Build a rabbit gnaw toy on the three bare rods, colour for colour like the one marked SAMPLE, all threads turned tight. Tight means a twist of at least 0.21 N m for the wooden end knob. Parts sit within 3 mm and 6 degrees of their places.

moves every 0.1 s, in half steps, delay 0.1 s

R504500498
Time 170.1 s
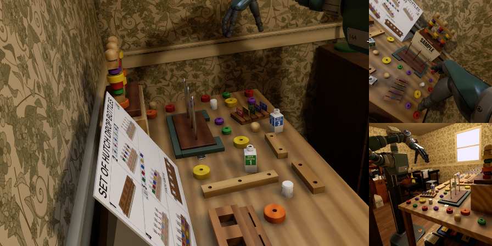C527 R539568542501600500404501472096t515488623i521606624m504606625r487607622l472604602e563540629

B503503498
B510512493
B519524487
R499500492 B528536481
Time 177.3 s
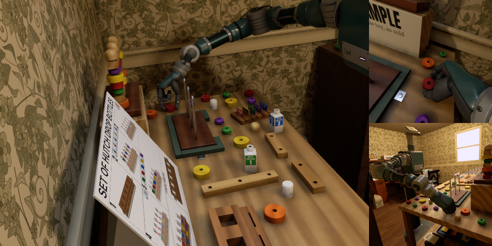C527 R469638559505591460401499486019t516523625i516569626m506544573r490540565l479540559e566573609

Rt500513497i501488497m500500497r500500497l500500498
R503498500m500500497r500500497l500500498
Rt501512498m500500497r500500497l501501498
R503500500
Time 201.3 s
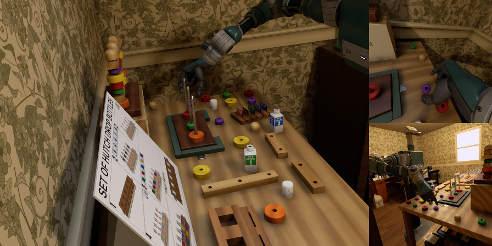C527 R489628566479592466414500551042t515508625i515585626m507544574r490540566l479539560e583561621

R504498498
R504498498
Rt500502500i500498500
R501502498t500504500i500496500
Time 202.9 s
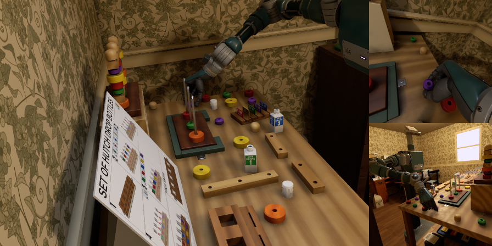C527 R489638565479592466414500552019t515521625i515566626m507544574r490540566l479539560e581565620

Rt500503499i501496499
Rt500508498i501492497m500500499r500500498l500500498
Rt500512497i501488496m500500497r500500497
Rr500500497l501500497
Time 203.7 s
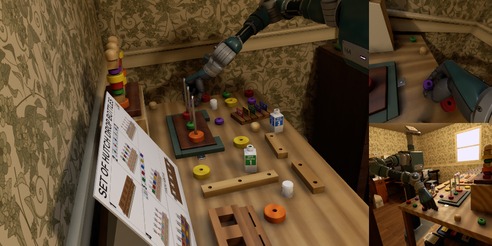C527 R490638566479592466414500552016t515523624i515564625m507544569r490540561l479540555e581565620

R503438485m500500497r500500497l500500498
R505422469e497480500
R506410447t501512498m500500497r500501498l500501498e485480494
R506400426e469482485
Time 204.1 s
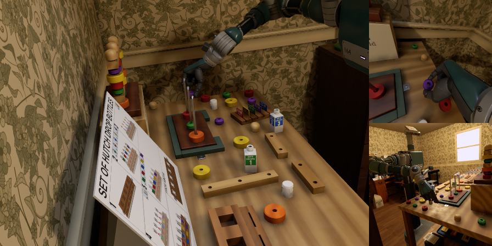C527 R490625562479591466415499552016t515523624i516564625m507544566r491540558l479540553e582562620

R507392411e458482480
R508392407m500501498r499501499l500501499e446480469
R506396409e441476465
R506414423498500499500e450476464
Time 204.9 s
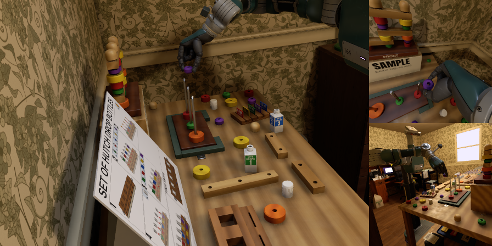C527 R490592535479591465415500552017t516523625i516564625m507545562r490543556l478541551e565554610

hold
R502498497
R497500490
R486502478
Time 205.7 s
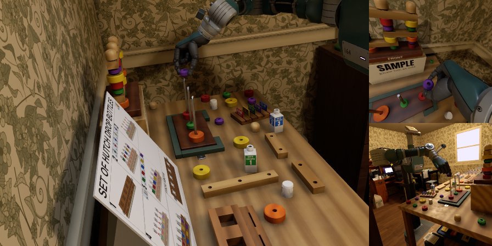C527 R486594529479591465415500552017t516523625i516564625m507545562r490543556l478541551e560554606

R502512497
R504518498
R504538498
R501566498
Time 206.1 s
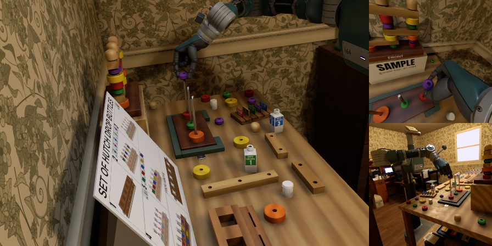C527 R486597529479591465415500552017t516523625i516564625m507545562r490543556l478541551e559555605

R501588498e502530501
R501594498e498526496
R501592498
R501592498
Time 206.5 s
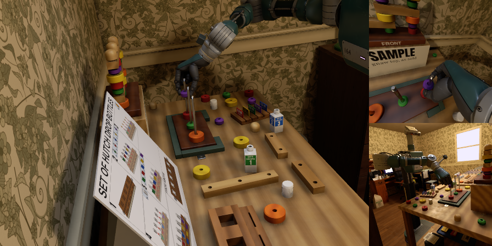C527 R486617529479591465414500552017t516522625i516564625m507545562r490543556l478541551e558562604

R503578500
R501548498
R501520498
hold
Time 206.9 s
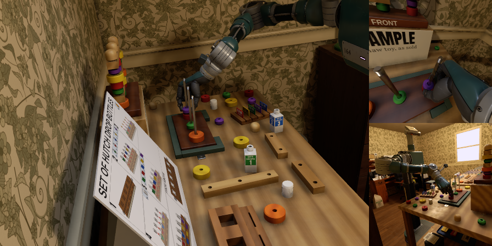C527 R486628529479591465414500552017t516522625i515564625m507545562r490543556l478541551e558567604

hold
Rt501510498i501492498
R501502498t500503499i500497499
Rt500499500i500501500
R503498500t500499500i500501500
R513486507t500499500i500502500
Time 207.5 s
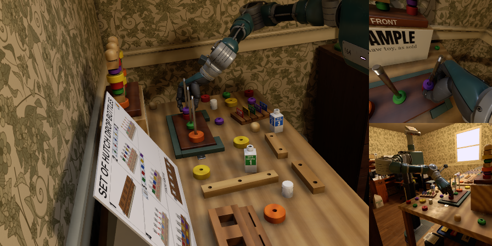C527 R486628529479591465414500552019t516521625i515565625m507545562r490543556l478541551e558567604

R526472511503498500500t500498500i500502500
R555460502508494496500t500495500i500507500m500499502r500499501l500499501
R578456487515490493500t500493500i500511500m500499506r500499502l501498503e509476511
R590460464519486491500t500497500i500509500r500498506l500498505e492478494
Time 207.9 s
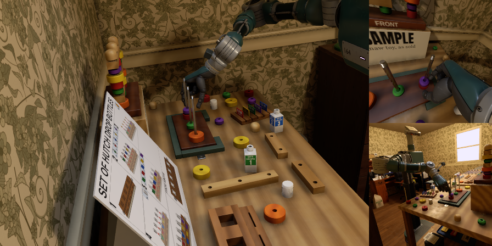C527 R493623530481593468413500550025t516517625i515570625m507544564r490542557l478541552e560565606

R588470450521486491500m499500506r500499504e473482476
R568480450516488492500m499500506l500500502e471488475
R546488464509494494500r500498503l501500502
R524492480m500500503r500498503
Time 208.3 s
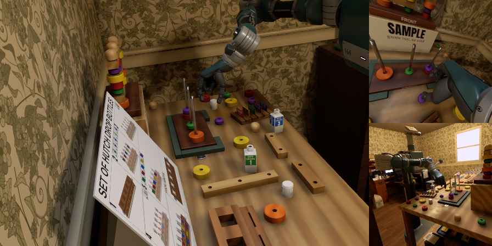C527 R508617522489597477409499542030t516515625i515577625m506544572r490541561l478539556e557562603

Rr500499503
Rm500500501l500500502
Rr500501501
Rr500501501
Rr500501501
Rt499500500i500501500m500500501
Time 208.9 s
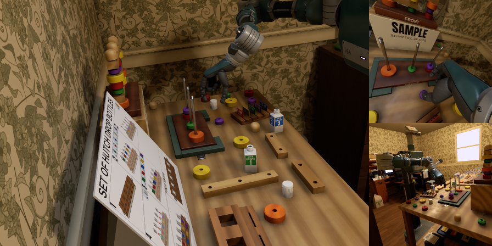C527 R510617521490597478409500542030t516516625i515577625m506544574r490540565l478539559e555561601

Rt499494501i501508501m500501512r500500503l501500501
Rt499484501i503518501m499511532r499502527l501498515
Rt500477499i505521500m498539546r496527551l499509538
Rt501479497i505519497m498559536r496555550l494542546
Rm499550516r498558527l491562527
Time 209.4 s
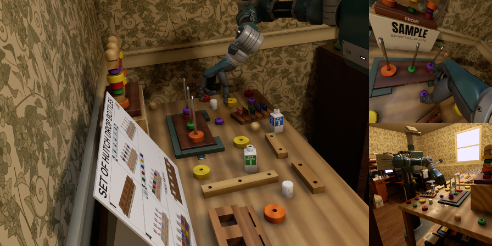C527 R510617521490597478409500542060t515500626i518595627m505556609r489543596l480537578e555561601

Rm500522502r501540505l495550505
Rm500508500r501518498l499527493
Rr500508498
Rm500503500r500503499l500505497
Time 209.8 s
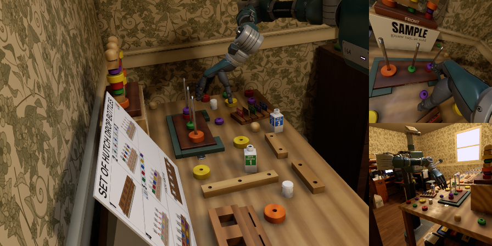C527 R510617521490597478409500542096t515488623i521601626m504603625r487604623l472600605e555561601

hold
hold
hold
R513498482503498500500t499512502i500497500m500495500r500494500l500496502
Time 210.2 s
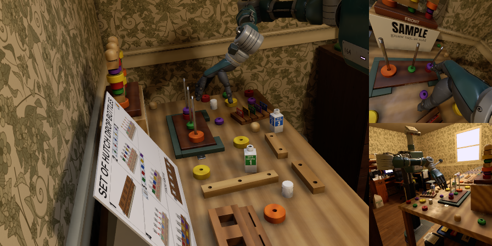C527 R510617521490597478409500542096t516488623i521601626m504606625r487607622l472605602e555561601

R527494463507496497500t499517502i500492500m500489500r500489500l500492505
R546488432516490494500t500516501i500492499m500488500r500488500l500492504
R562484409526482491500t500511500m500488500r500488500e430484395
R575490392535474488500t500511500i500493499m500488500r500488500l501494503e421476360
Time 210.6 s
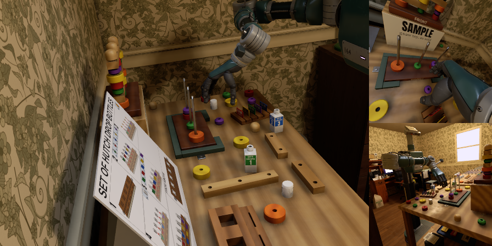C527 R516615512493599485407500538074t515505625i521592626m504595625r487595622l472597606e549561595

R581498383544470487500t500507500i500489500m500488500r500488500l501491503
R585512381551468487500t500506500i500488500m500489500r500490500l500488502
R586520384554466490500t500504500i500499500m500501500r500497500l500492501
R586530387553466494500t500499500i500499500m500498500r500499500l500499500
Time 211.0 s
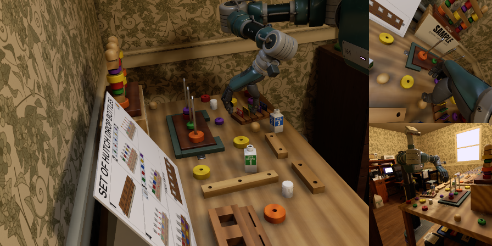C527 R532616490502599516401500517052t515514625i521580625m504580626r487580622l473585609e534558562

R584536390551468497500t500499500i500499500r500499500l500497500
R580540395544472500500t500503500i500495500m500495500r500498500
R573538405536476501500t500499500i500499500m500499500
R556536429523484502500t500505500i500498500m500498500e545492382
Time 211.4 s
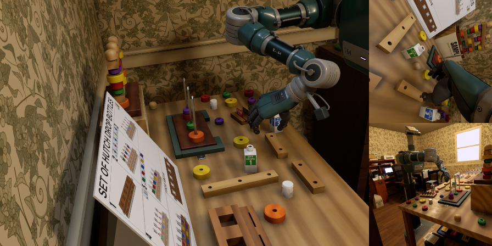C527 R547623469497588548400500495049t515515625i521579625m504579626r487579622l472581609e534557521

R535528454513490502500t500501500m500499500e534496426
R516516482t500501500i500499500
R506506495t500499500
R502500501498500499500
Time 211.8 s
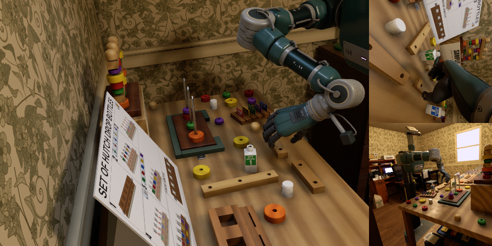C527 R553627461493583556401500489047t515516625i521578625m504578626r487579622l472581609e542557503

Rm500501500
R502502501t500503500i500497500m500497500r500497500l500497500
R502520504t500505500i500495500m500494500r500495500l500495500
R504538508t500505500i500495500r500495500l500495500e499540504
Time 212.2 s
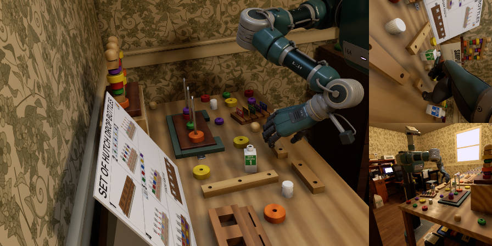C527 R553628461494583556401500489045t515517625i521576625m504577626r487577622l472579609e542557503

R504544508t500505500i500495500m500494500r500495500l500495500e500550507
R502540504t500504500i500495500m500494500r500495500l500495500e501542506
R500526503t500505500i500495500m500494500r500495500l500495500e502524501
R502516501t500505500i500495500m500494500r500495500l500495500
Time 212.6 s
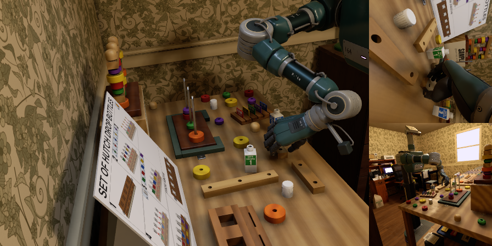C527 R554636462494583556401500489031t515523625i521570625m504568626r488571622l472572609e542564504

Rt500505500i500495500m500497500r500495500l500495500
Rt500500499i500495500m500500499r500495500l500495500
R503502500t501506498i500498499m500497498r500494500l500494500
Rt501516496i500494498m500494498r500495500
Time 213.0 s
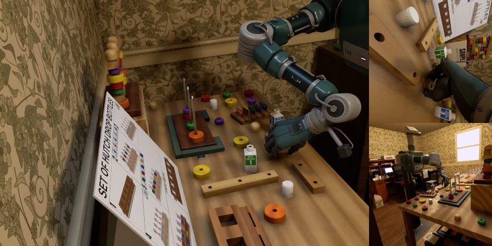C527 R554637462494583555401500489028t515524625i521566626m504567626r488564622l472566609e542566504

Rt502524493i500490497m500493498
Rt502524493i500489497m500492498
R502498501i500488496
R500488500
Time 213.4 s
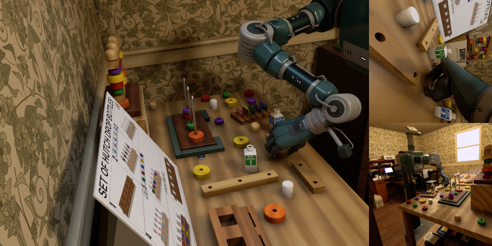C527 R554637462494583555401500489025t515527624i521566625m503567626r488560622l472562609e542566504

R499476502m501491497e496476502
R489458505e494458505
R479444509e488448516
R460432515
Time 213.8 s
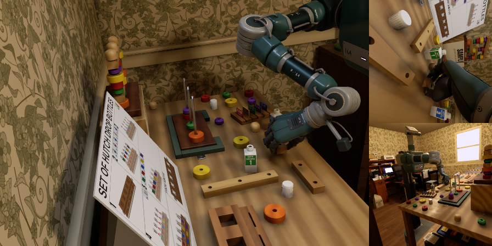C527 R552632463494583555401500489025t515527624i521566625m504567626r488560622l472562609e541562505

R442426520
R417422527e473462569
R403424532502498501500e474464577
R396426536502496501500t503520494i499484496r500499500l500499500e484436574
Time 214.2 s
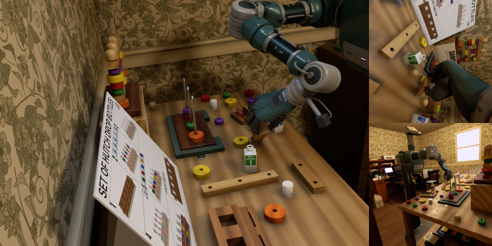C527 R538617467494583555401500489019t514530623i522569625m504559623r488560622l472562609e537552514

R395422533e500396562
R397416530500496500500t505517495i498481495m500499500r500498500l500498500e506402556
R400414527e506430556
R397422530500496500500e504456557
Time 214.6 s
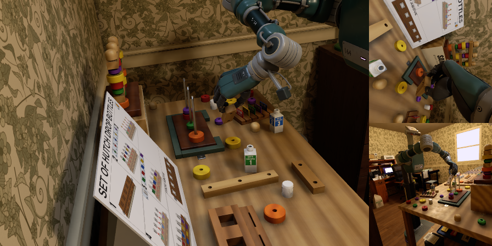C527 R517601474493583556401501486017t514531623i521569626m504557623r488559622l472561609e536535528

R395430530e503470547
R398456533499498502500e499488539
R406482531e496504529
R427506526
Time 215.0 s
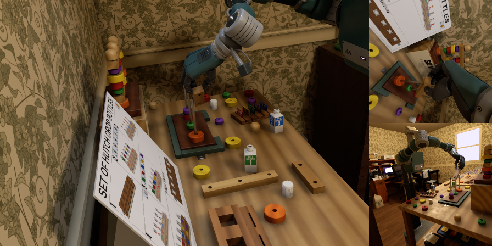C527 R495590481492583555401501485018t515530624i520569626m504557623r488558622l472560609e536528538

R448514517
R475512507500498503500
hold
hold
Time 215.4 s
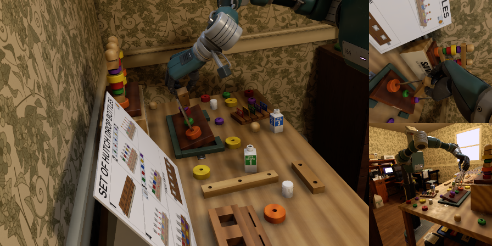C527 R486592485492583555401500484018t514530624i520569626m504557623r488558622l472560609e536531541

hold
R506500499
R508500499
R514500500
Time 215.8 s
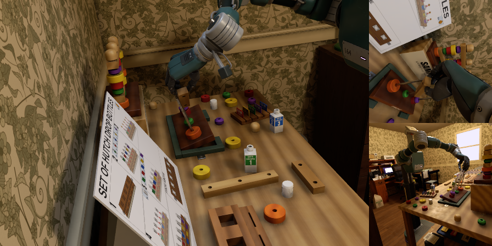C527 R487592485491583555401500484018t514530624i520569626m504557623r488558622l472560609e536531541

R519500501
R523500502
R526500501
R526502501
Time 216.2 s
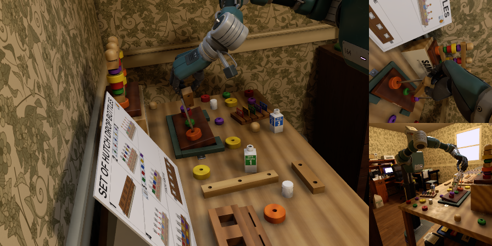C527 R490592485491583555401500484018t514530624i521569626m504557623r488558622l472560609e536531542

R526502501
R526502501
R526500501
R525500503
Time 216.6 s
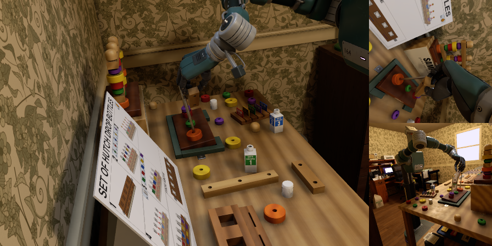C527 R495593486491583555401500484018t514530624i521569626m504557623r488558622l472560609e536530543

R523500502e503492500
R526500501t505518494i500480494
R529498501
R535500503
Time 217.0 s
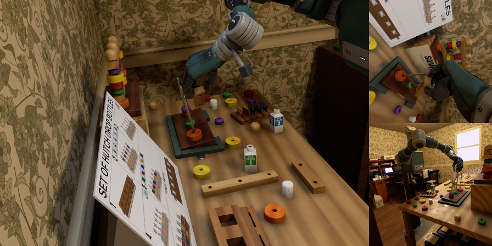C527 R500593487491583555401500484018t515530624i522569626m504557623r488558622l472560609e536529544

R540502502500500503500
R558506498500498507500
R579512490499498509500
R602522475497500510500e504492454
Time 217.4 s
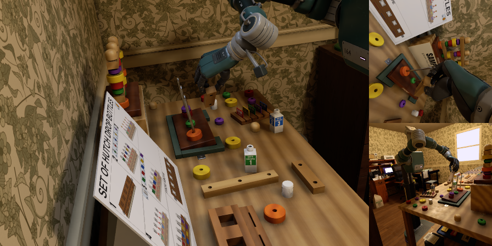C527 R509593487488583555401496483018t516530624i522569626m504557623r488558622l472560609e536528544

R617534461499502512500e520466411
R629542450501504513500
R633550448501508513500e509548381
R627560453499508512500e512568381
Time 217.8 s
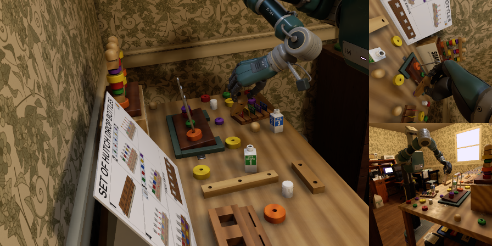C527 R532600479481582554402487485018t516530624i522569626m504557623r488558622l472560609e539525529

R610568463499506509500e531546382
R576566476500504507500e531532409
R543560489501502506500
R514540498
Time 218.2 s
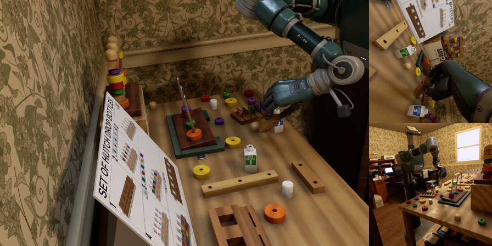C527 R551613472478581555403481489018t516530624i522569626m504557623r488558622l472560609e543536506

R503522502
hold
hold
hold
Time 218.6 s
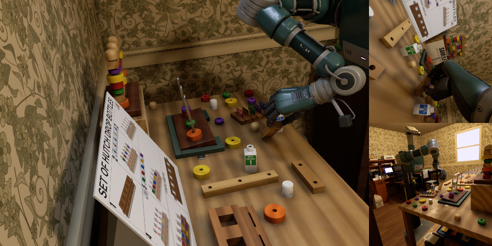C527 R552618472477580555403480489018t516530624i522569626m504557623r488558622l472560609e544540503

Rt499503502i500496500m500507501r501505499l500508501
R501500498m500506501l500509501
Rt500505501m500506501r501505500l500509501
Rm500507501r500507501l500509500
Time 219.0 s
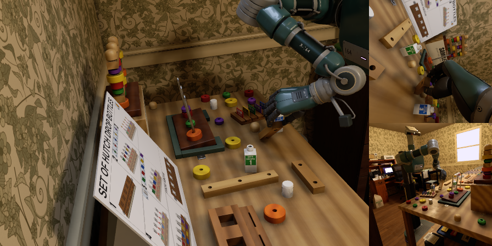C527 R552618472477580555403480489023t514529626i522569627m504563624r489563621l472569610e544540503

Rt501505500i500496500m500507501r500507501l501509500
Rt501504500m500507501r500507501l501509499
Rm500507501r500507500l501508499
hold
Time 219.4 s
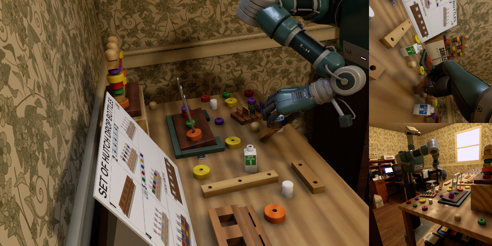C527 R552618472477580555403480488027t514529627i523570627m504571625r489571622l473579610e544540503

hold
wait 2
R503500502
hold
hold
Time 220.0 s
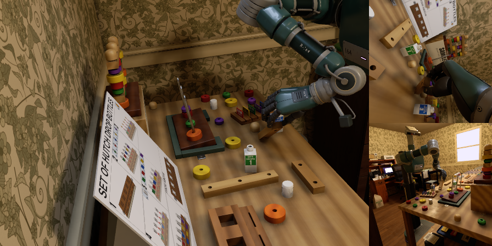C527 R552618472477580555403480488029t514529627i523569627m504575626r488575622l473583609e544540503

R502500501
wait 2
R502502501
R500506500
R502510494
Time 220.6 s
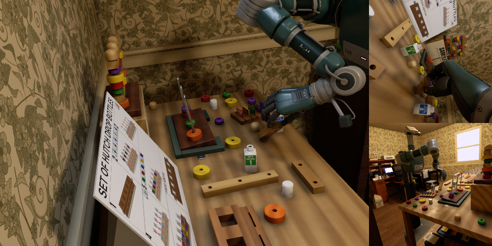C527 R552618472477580555403480488029t514529627i523569627m504575626r488575622l473583609e543540503

R504514488
R506520482e501526488
R506526477
R506532475
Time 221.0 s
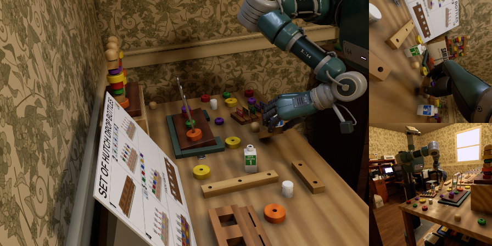C527 R552621469477580555403480489029t514529627i523569627m504575626r488575622l473583609e544543501

R506534475e510532480
R506536477e505540486
R506538482e503540490
R502536487e505540489
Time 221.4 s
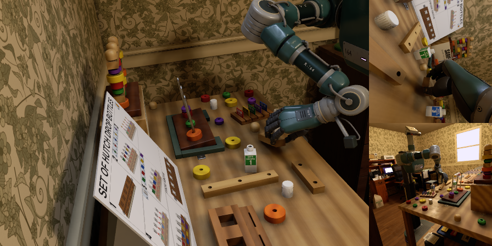C527 R553629464477580555403480489029t514529627i523569627m504575626r488575622l473583609e545550497

R503534490e502532494
R503530492
R503520495
R504516498
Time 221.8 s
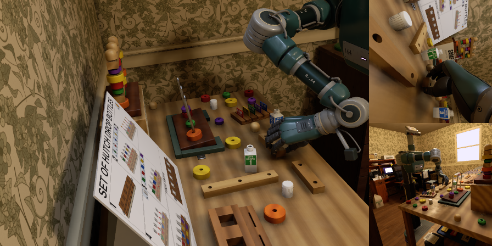C527 R553636462477580555403480488029t514529627i523569627m504575626r488575622l473583609e547558495

R502510501e497512505
R502504501
hold
R502500501m500507500r499507500l500503500
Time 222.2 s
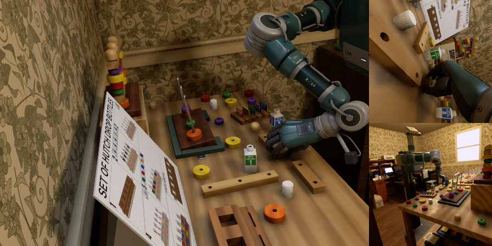C527 R553637462477580555403480488028t514529627i523570628m504575626r488575622l473583609e547560495

Rt501504500
Rt500503500i500497500m500504500r500504500l500501500
Rt500501500i500499500m500497500r500497500l500498500
Rt500499500i500501500m500495500r501495500
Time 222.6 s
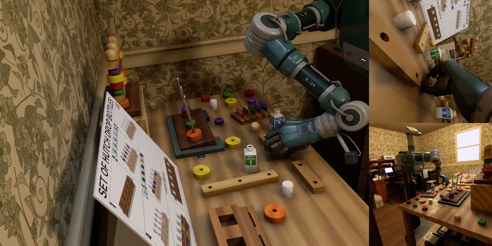C527 R553637462477580555403480488031t513529627i523570628m504580626r488580622l473584609e547560495

Rt500498500m500497500r501497500l500501500
Rt501498500i500502500m500501500r501500500
Rt501497499i500502499r500502500l500503500
Rt501493499i500504499m500505500r500506500l501502500
Rt502486497i499505499m500510500r499510500l500509498
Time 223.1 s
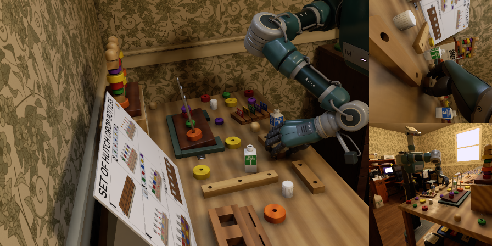C527 R553637462477580555403480488033t513528627i523572628m504578626r489577622l473586609e547560495

Rt502482497i498507499m500513500r499513500l499512496
Rt503485497i498504499m500508500r499508500l499508497
Rt503490497i499501499m500502499r499502500l500502499
Rm500497500r500497500l500498501
